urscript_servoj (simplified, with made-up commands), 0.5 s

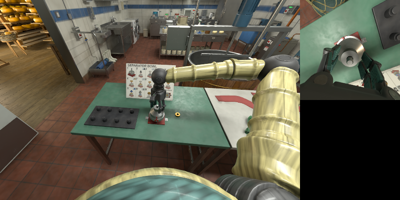R joints 111 55 67 125 97 79 -49, 598 -210 129, -1 0 -100, 90 44 0, 62. Torso joints 599. Head -16 42. Camera 130 -24 653, 71 -20 -68, -28 -96 0
servoj([1.9306, 0.9633, 1.1779, 2.1770, 1.6931, 1.3794, -0.8638])
rq_move(113)
set_torso([0.599])
set_head([-0.2806, 0.7415])

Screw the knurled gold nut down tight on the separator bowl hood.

servoj([1.9810, 1.0081, 1.1924, 2.1795, 1.7316, 1.4291, -1.0101])
rq_move(127)
